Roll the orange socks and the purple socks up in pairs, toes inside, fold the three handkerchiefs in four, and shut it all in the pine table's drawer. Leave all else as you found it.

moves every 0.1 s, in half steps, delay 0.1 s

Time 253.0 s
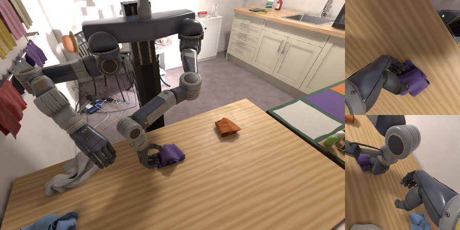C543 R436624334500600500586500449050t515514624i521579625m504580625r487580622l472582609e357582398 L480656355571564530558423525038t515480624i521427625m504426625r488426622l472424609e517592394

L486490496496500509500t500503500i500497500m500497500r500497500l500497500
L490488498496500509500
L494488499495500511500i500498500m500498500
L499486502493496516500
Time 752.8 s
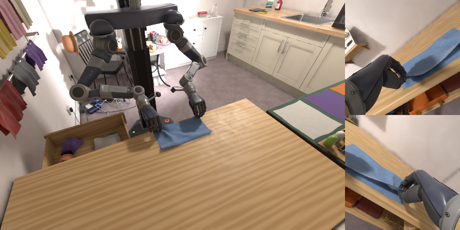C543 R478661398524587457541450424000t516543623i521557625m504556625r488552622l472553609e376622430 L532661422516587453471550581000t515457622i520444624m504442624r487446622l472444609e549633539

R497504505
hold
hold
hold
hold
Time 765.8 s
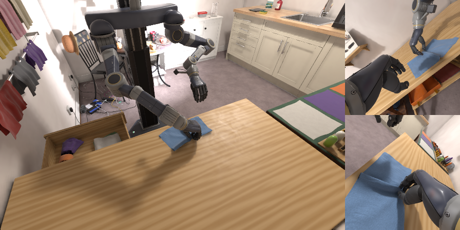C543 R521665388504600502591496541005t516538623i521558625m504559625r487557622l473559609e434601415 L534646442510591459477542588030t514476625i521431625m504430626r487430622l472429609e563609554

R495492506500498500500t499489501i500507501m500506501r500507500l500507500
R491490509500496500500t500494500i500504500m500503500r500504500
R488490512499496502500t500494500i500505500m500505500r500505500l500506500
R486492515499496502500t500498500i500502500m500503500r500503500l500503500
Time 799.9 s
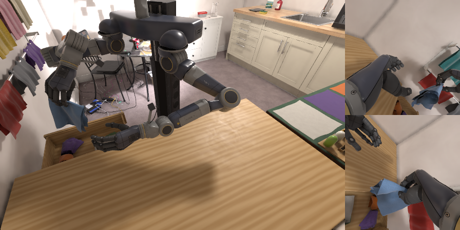C543 R393597377465593491497490401000t515541622i521556625m504557624r487553622l473555610e351580450 L434611349403502525525517595069t515495625i521411625m504411626r487410622l473412610e560607392

R521552517500484490500e493546525 L567506467487502482500
R519550516500484490500e492544530 L570508468486502483500
R519552516500484490500 L573514468485502482500
R519552513500486490500 L573518468485500482500
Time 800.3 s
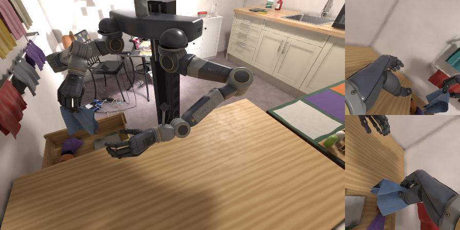C543 R398609380473595488508490401000t515541622i521556625m504557624r487553622l473555610e350589455 L449613342405518525528523593069t515495625i521411625m504411626r487410622l473412610e566585392

R518552512503484490500 L570518468486500483500
R520554511505480489500 L570520468487502482500
R520558508504480488500 L567520470487502482500
R518558505504482488500e503538529 L562520474485500482500
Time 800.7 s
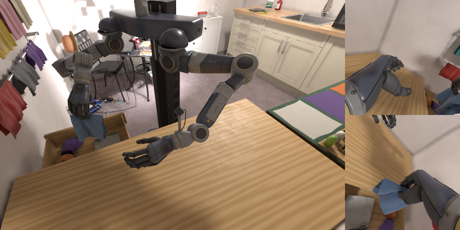C543 R403621382482597487520491402000t515541622i521556625m504557624r487553622l473555610e350600462 L465618334409534522533529590069t515495625i521411625m504411626r487410622l473412610e567573393

R516554501504482488500 L557520477485500482500
R515550497505482489500 L551516479487502482500
R515544487503486490500 L542514483487502482500
R517538479503490493500 L532512487485500482500
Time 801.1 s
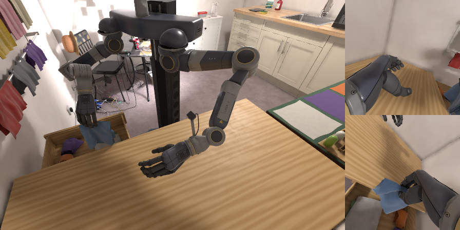C543 R407633382492599488533491406000t515541622i521556625m504557624r487553622l473555610e351608467 L479623328414548519537533587069t515495625i521411625m504411626r487410622l473412610e567568394

R520532466501492494500 L523506491485500482500
R523530457501494494500 L514502495487500482500
R525528453503494493500 L504500499493500490500
R526528450503494493500e521498456
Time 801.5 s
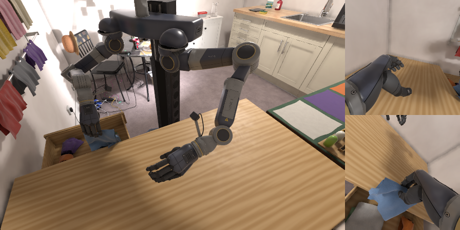C543 R412641374497599490538491408000t515541622i521556625m504557624r487553622l473555610e355611463 L484626325422561513542537583069t515495625i521411625m504411626r487410622l473412610e567564395

R525528448
R523530450498498497500
R523530450498500497500
R523530450499500496500
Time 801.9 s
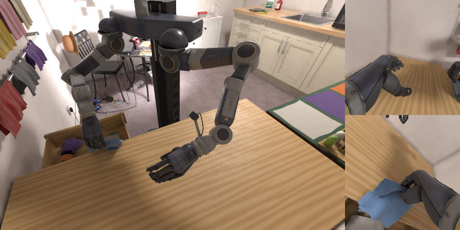C543 R418648363501600491541491409000t515541622i521556625m504557624r487553622l473555610e360611453 L485626324422562513543537582069t515495625i521411625m504411626r487410622l473412610e567564395

R523528452
R521524456498500497500
R518522463
R517522469e523498477
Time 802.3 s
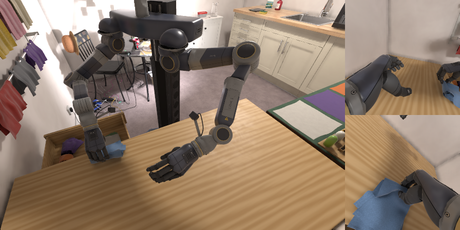C543 R423655351504600491541490409000t515541622i521556625m504557624r487553622l473555610e367612445 L485626324422562513543537582069t515495625i521411625m504411626r487410622l473412610e567564395

R515520472496500498500e521496478
R513518474
R512516475497502500500
R511516478497502500500
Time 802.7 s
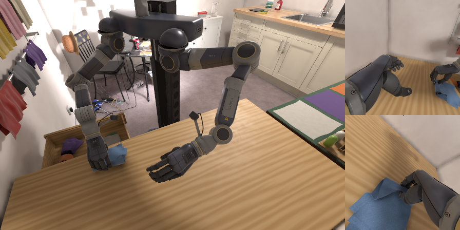C543 R426659344505599490541489410000t515541622i521556625m504557624r487553622l473555610e372612440 L484626325422562513543537582069t515495625i521411625m504411626r487410622l473412610e567564395

R511514480497500500500
R508512484496500498500
R504506492497500500500
hold
